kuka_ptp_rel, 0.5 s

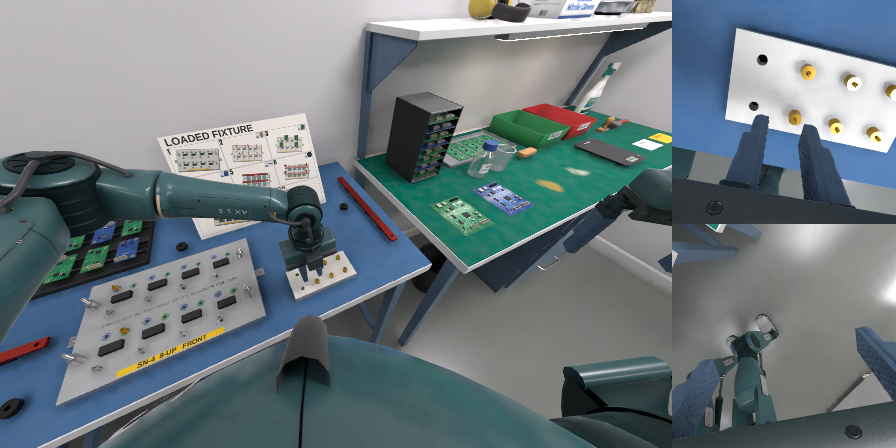R joints 100 103 -78 124 -79 110 -135, 266 -447 268, 0 0 -100, -39 -92 1, 110. L joints 89 17 -108 98 -94 72 -78, 407 20 63, -1 0 -100, 34 -94 -1, 26. Torso joints 454. Base. Camera 110 -9 533, 69 -7 -72, -10 -99 0

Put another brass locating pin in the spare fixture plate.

R: PTP_REL {A1 -0.06, A2 0.07, A3 -0.10, A4 -0.12, A5 -0.09, A6 -0.12, A7 -0.21}
L: PTP_REL {A1 -1.20, A2 -2.16, A3 -0.40, A4 -2.55, A5 -0.47, A6 -0.62, A7 -0.09}
